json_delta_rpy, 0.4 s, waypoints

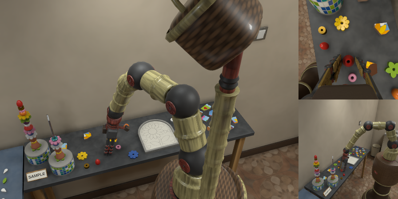R 548 -278 765, 21 10 -97, 44 -90 0, 51. Base. Camera -21 705 2047, 24 -73 -64, -95 -30 -1

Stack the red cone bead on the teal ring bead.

{"arm": {"position": {"x": -0.1, "y": 0.1, "z": -0.4}, "rotation": {"roll": -0.2, "pitch": -0.2, "yaw": 0.0}, "grip": 0.25}, "base": {"forward": 0.2, "left": 0.1, "turn_left": 0.0}}
